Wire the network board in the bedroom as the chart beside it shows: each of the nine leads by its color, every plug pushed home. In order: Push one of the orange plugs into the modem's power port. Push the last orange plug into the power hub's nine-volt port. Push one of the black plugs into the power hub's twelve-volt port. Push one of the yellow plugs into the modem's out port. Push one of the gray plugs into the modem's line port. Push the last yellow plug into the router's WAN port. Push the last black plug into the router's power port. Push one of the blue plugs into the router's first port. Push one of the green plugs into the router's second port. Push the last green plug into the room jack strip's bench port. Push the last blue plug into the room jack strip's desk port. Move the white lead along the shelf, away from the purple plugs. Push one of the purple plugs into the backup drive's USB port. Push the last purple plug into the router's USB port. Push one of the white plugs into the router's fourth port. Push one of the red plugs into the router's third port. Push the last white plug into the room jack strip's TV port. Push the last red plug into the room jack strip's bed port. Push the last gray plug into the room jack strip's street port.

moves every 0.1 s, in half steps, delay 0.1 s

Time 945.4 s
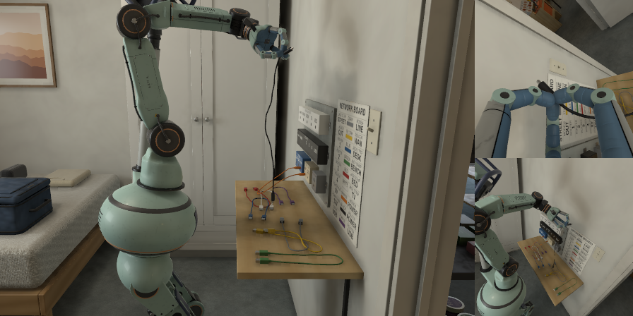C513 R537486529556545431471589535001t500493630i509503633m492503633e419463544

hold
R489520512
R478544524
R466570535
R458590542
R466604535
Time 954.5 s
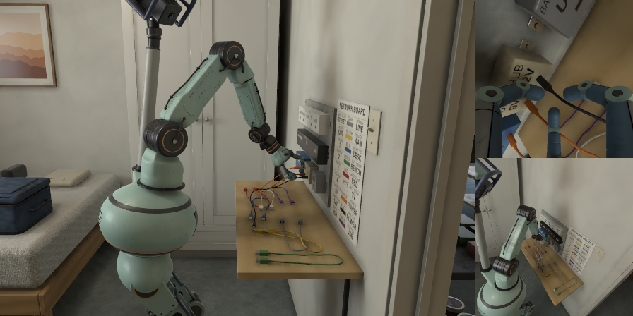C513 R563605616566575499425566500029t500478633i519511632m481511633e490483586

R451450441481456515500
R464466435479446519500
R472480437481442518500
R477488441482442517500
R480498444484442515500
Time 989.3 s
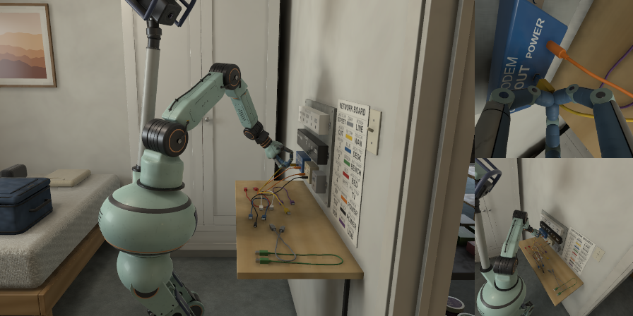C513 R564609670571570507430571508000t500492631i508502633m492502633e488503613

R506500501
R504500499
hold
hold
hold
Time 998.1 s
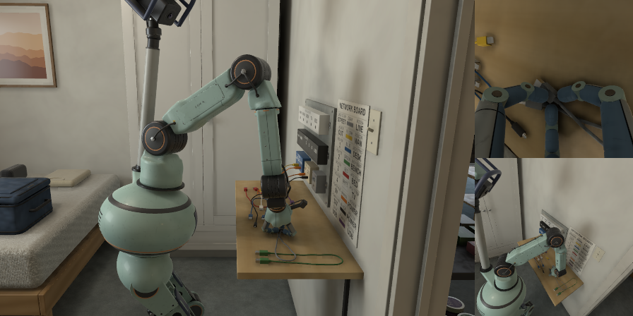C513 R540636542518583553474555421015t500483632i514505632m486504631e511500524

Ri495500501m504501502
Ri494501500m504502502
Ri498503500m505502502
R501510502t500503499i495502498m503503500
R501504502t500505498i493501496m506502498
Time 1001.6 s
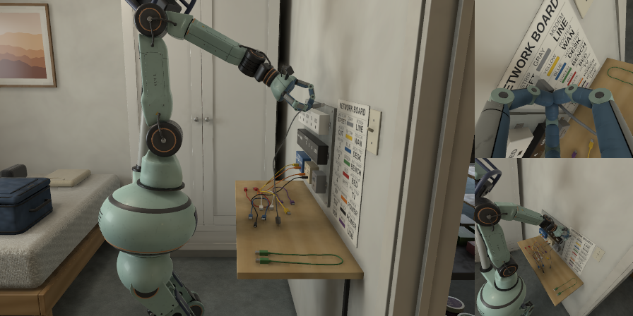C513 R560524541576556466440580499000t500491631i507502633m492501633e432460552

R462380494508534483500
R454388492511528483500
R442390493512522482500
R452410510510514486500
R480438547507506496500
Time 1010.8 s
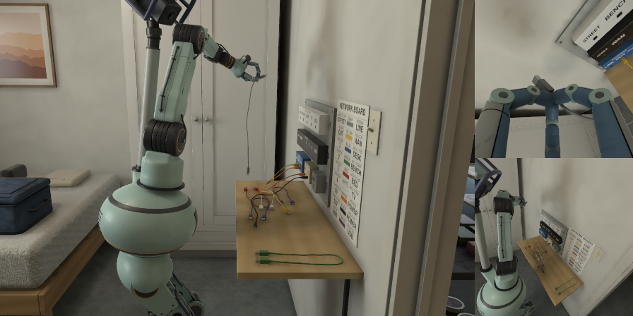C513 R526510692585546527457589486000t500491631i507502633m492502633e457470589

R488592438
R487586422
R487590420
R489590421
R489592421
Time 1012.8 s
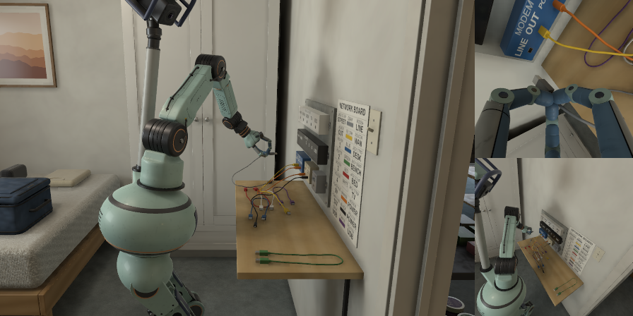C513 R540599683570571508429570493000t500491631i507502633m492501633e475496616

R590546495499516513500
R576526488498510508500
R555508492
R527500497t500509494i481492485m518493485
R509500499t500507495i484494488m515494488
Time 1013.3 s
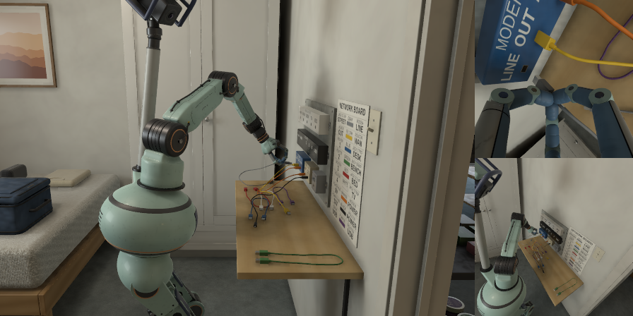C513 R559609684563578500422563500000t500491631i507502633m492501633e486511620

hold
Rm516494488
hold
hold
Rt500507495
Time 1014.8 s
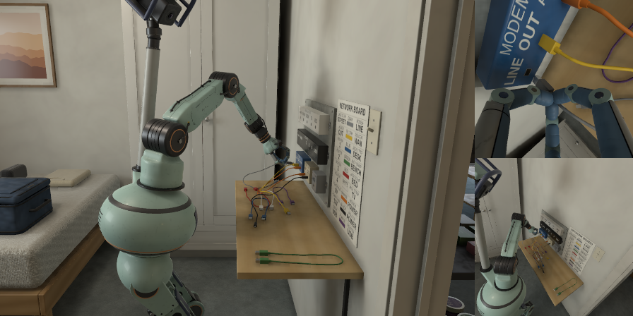C513 R560609683563578500422563500000t500491631i507501634m492501634e487511620

R503500501504504495500
R507500500508504490500
R509498499507504488500
R509498499507504488500
R508500502
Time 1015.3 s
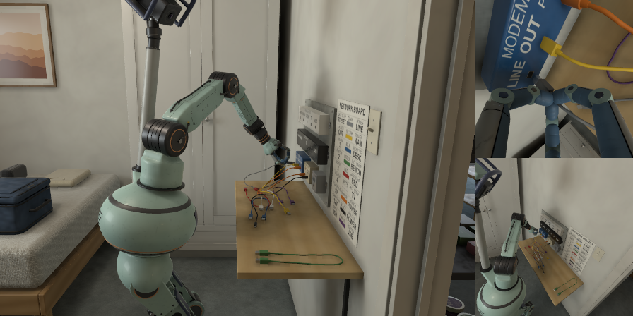C513 R561609683567574501426567504000t500491631i507501634m492501634e486511620

R506500501
R506500501
R507500500
R507500500
R506498501
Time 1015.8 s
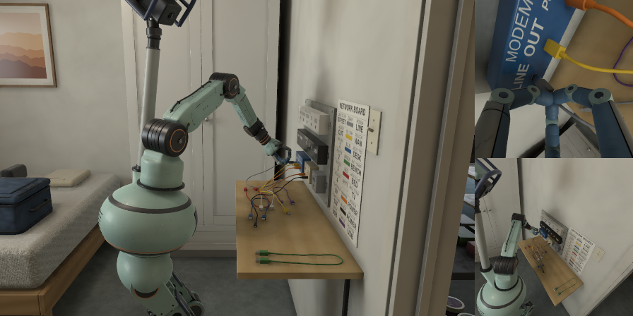C513 R563609684570572502428569506000t500491631i507501634m492501634e487512620

hold
R502500499
hold
hold
hold
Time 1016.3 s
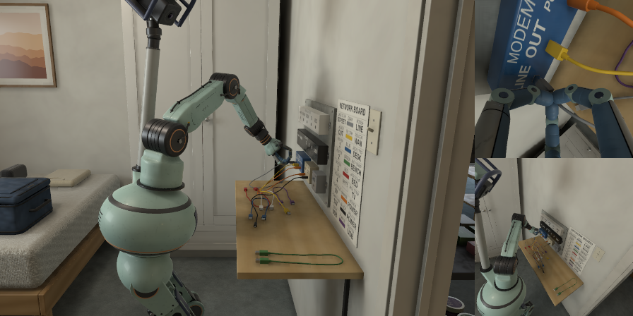C513 R564609684570572502428569506000t500491631i507502634m492501634e487512620

hold
hold
hold
hold
hold
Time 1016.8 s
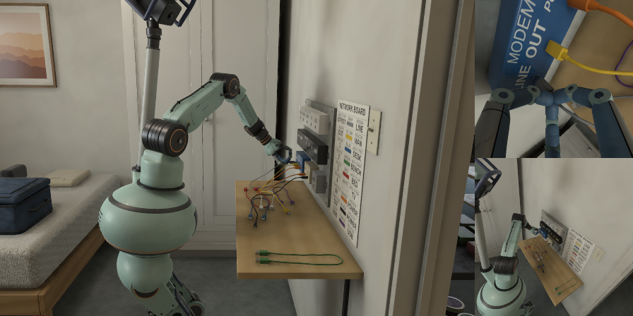C513 R564609684570572502428569506000t500491631i507501634m492501634e487512620

Rt500508495i484493487
Ri483493487m516494487
Ri483493486
R503500501t500509494m517493486
R506500501i482492485
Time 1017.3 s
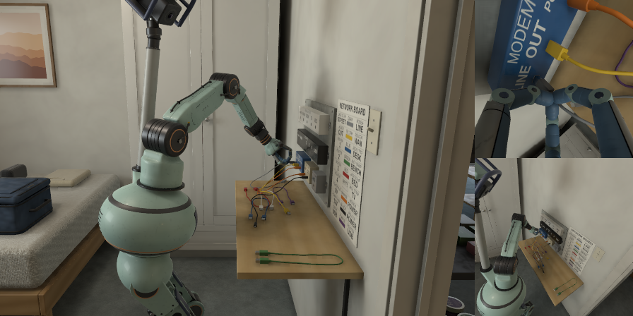C513 R564609684570572502428569506000t500491631i507502634m492502634e487512620

R507500500t500509493i481492484m518492484
R512500499t500511492i480491482m520491483
R514500500i479490481m521491482
R516500499
R516500499
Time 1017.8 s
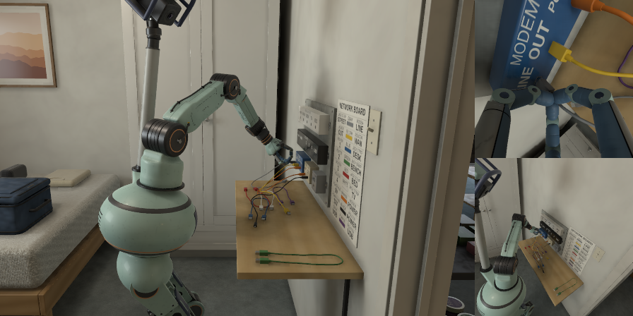C513 R565609684570572502428569506000t500492631i507502634m492502634e488513620

R521500498
R521500498
R516502499
hold
hold
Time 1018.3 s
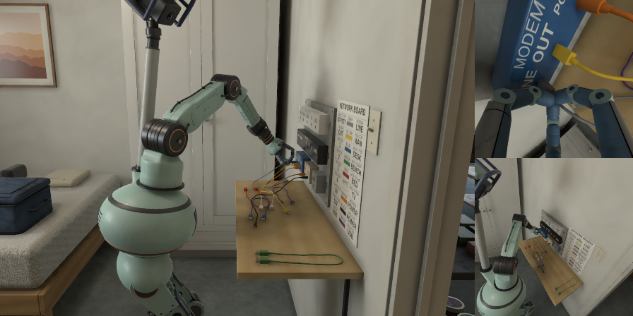C513 R567608684569572502428569506000t500493631i507503634m492503634e488514620

hold
hold
hold
R504502499
R497504499
R493504500
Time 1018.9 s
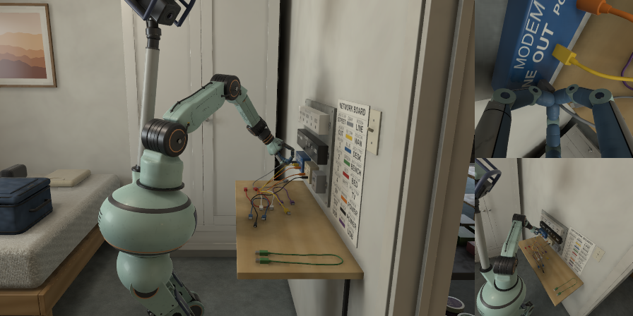C513 R567608684570572502428569506000t500493631i507503634m492503634e488513620

R490504499m521490481
Rt500511491
Rm521491482
R496500501t500509493i482493486m518493486
Rt500507495i485495489m514495490
Rt500505496i487496491m512496491
Rt500501497i493499494m507499494
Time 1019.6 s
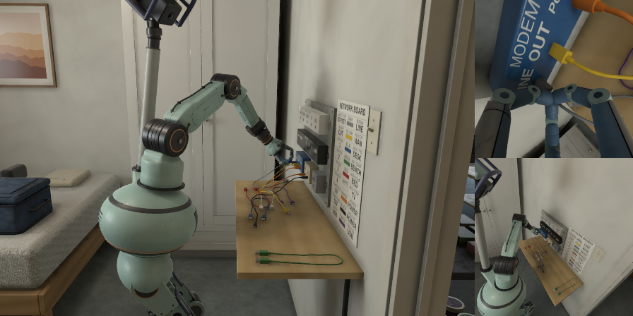C513 R566609684570572502428569506000t500491633i507500634m493501634e488513620

Rt500493499i504505497m496505497
Rt500488500i511510498m489510498
Rt500489501i512511499m488511499
Rt500493501i511509501m490508501
Ri505503501m496503501
Ri501501500
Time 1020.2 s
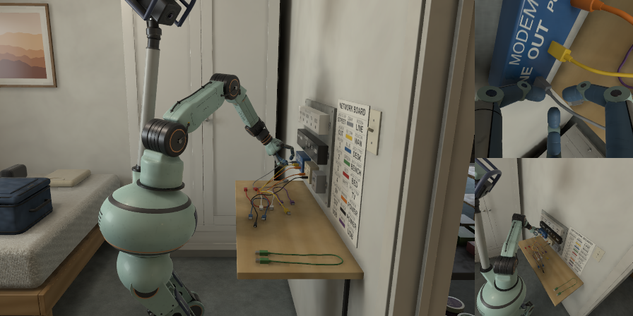C513 R565609684570572502428569506028t500479632i519511632m481511632e488513620

hold
hold
R496498501
R477484498
R457468493500502500500
R437460470499510503500
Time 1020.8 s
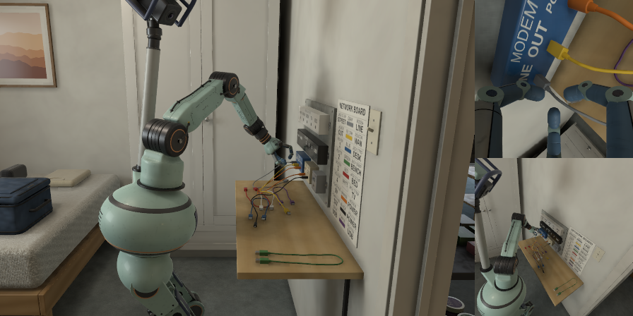C513 R562607683570572502428569506029t500478633i519512632m481511633e487511620

R425460442499520506500
R428470416498530508500
R435482399497538509500
R444492391495540511500
R450498389495540511500
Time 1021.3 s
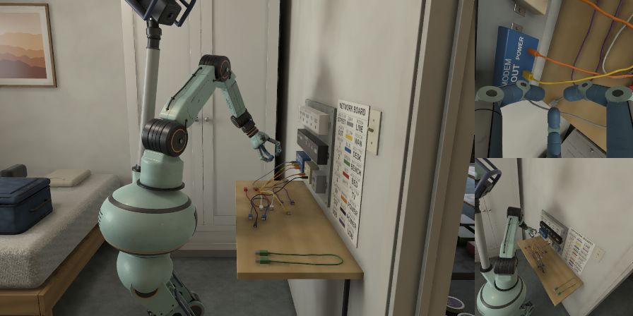C513 R544599663564575486428566523028t500478633i519512632m481511633e478495613

R457502384496542508500
R462506384496544508500
R465508382494546509500
R468512380494546509500
R471516380496546508500
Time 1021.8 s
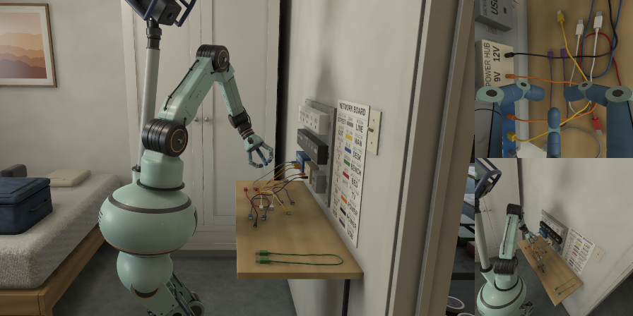C513 R532600631549578461438562547028t500478633i519512632m481511633e477486604

R473522379496548508500
R485536383497552507500
R502550391499556506500
R535564415502554503500
R566574440504550499500
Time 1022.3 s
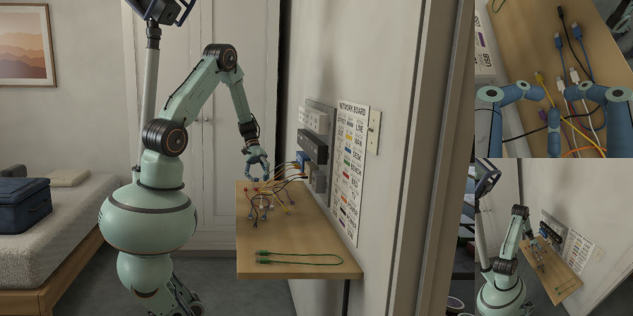C513 R528609600522580444462560570028t500478633i519512632m481511633e484486597

R586574467507542496500
R591566485507532493500
R575550494506520494500
R550534496504512495500
R524516501
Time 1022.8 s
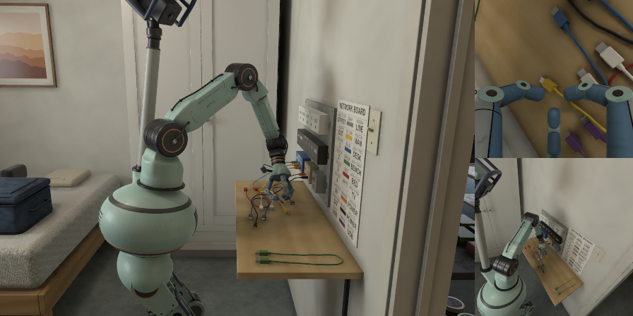C513 R548626594506582443488557581028t500478633i519512632m481511633e504503596

hold
R501500502
R500500500
R499500498502498499500
R499502496506494501500
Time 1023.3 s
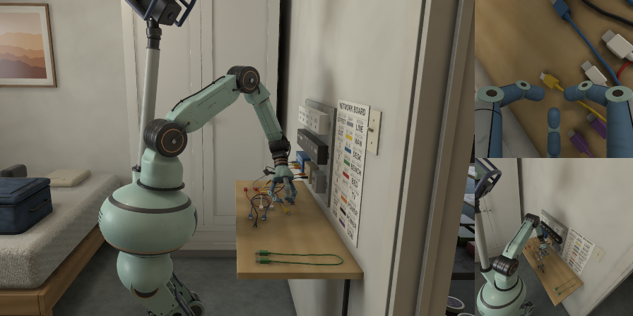C513 R550628594507583444489556582028t500478633i519512632m481511633e506505596

R499504491511488502500
R498506489514484503500
R497506488516482502500
R498510487516482502500
R500512486514484503500
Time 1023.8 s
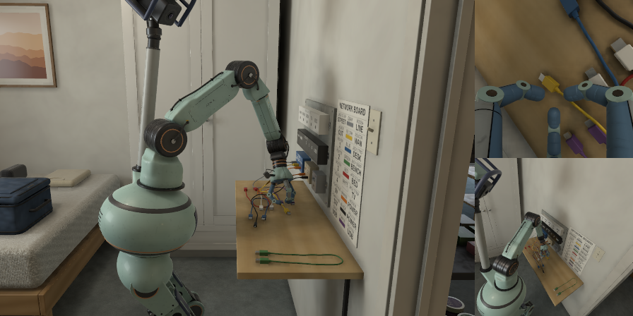C513 R550629592512588455478547586028t500478633i519512632m481511633e505501592

R501522487
R504528488
R503524493
R501516497
R501508497
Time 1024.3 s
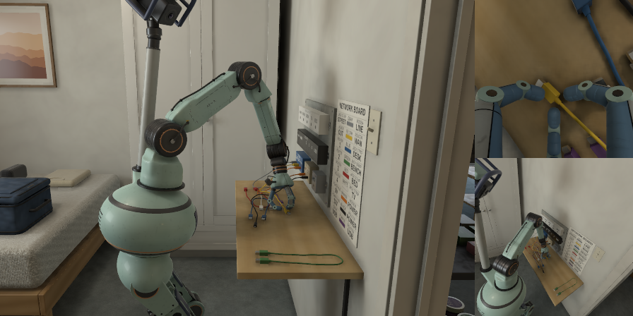C513 R550635589513591460473542586028t500478633i519511632m481511633e507502590

hold
Ri500500501
R500502500500498500500
hold
R500500500500500500500t500505500i496498500m504497500
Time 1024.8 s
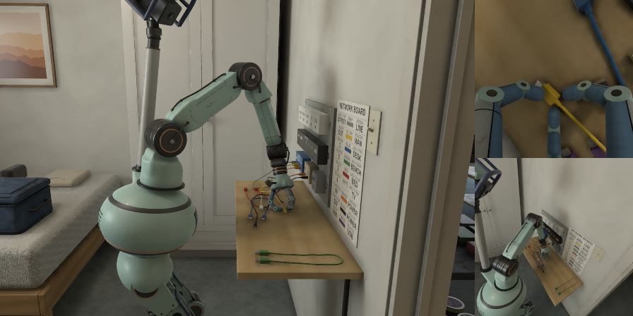C513 R550636589513591460472542586028t500478633i519510632m481511633e507502590

R498500501
R497502502t500505500i496498500m504497500
R498502504t500504500i496498500m505498500
Ri496498500m505498500
R501504504t500504500i496498500m505498500
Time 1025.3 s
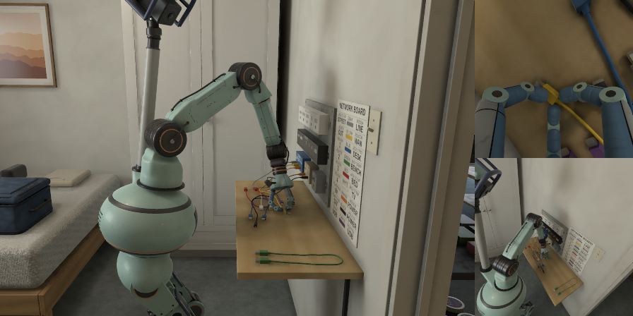C513 R550636589513591460472542586016t500483633i514508633m486508633e507502590

R499506506t500504500i496498500m505497500
Ri500500499m500500499
Rt500504500i500500499
Rt500504500
R499506503t500504500
R499502503
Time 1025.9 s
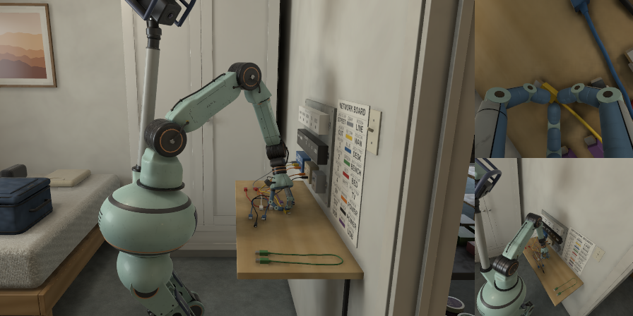C513 R550636590513591460472542586011t500486632i512507632m488507632e507502590

R498496501t500504500
R500482500t500504500
R500468500t500504500
R500458500t500504500
R500458500t500504500
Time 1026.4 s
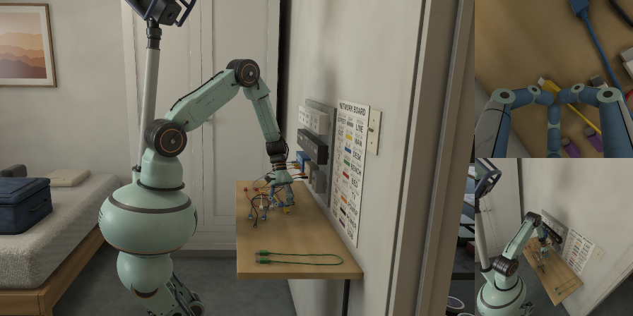C513 R550631590513591460472542586008t500492632i512507632m488507632e505500589

R501466502t500501499i497498498m503498498
R500480500t500506495i490494493m510494493
R500492500t500502501i496498501m504498501
Rt500501502i498499502m502499502
Ri498499502m502499502
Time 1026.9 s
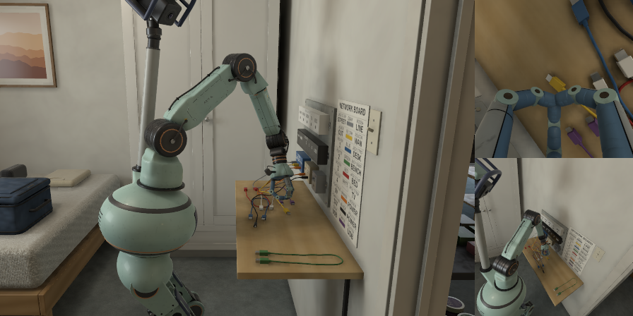C513 R550624590513591460472542586000t500495632i508505632m492505632e502495587

Ri496497500m504497500
Rt500492499i503501499m497501499
R496506505501496502500t500483500i511506499m489506499
R494512509503490501500
R496510508t500491499
Rt500497499
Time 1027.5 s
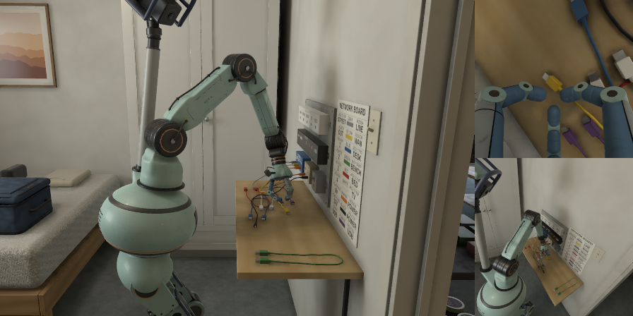C513 R549626591515591462468541585024t500479634i517509632m483510632e502495588

hold
hold
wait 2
R506506487501498502500
R512512471
R513516462503498501500
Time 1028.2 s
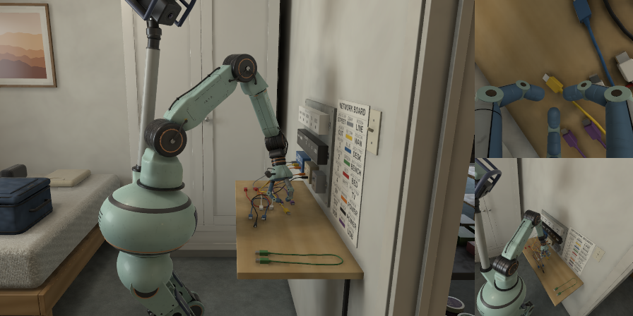C513 R550627589514591462467540585028t500478633i519511633m481511632e503495587

R514520460503498501500
R510528472
R506532484
R504524492
R501518497
